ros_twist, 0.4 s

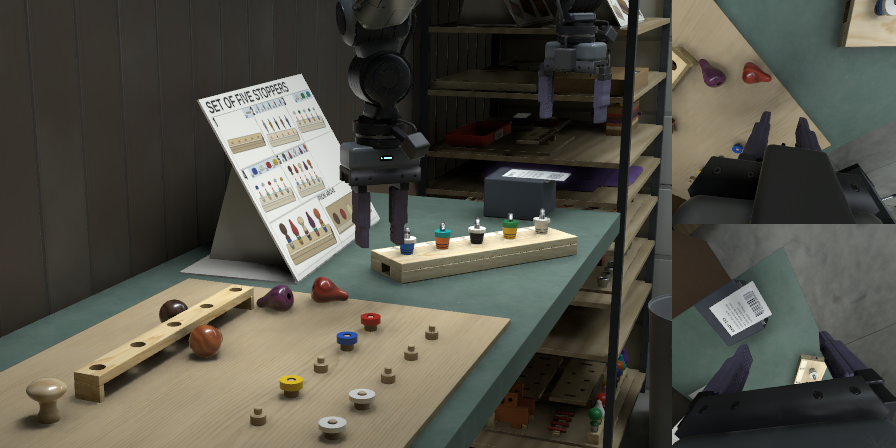R 359 -330 201, 0 0 -100, -96 27 0, 94. L 471 266 106, 0 0 -100, -74 -67 0, 38. Base. Camera -46 1482 439, 42 -88 -23, -90 -43 -1

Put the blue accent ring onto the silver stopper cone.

right_twist: {linear: {x: 0.000, y: 0.000, z: 0.000}, angular: {x: 0.00, y: 0.00, z: 0.00}}
right_gripper: {position: 0.094}
left_twist: {linear: {x: -0.040, y: 0.225, z: 0.000}, angular: {x: 0.00, y: 0.00, z: 0.00}}
left_gripper: {position: 0.038}
cmd_vel: {linear: {x: 0.000, y: 0.000}, angular: {z: 0.000}}
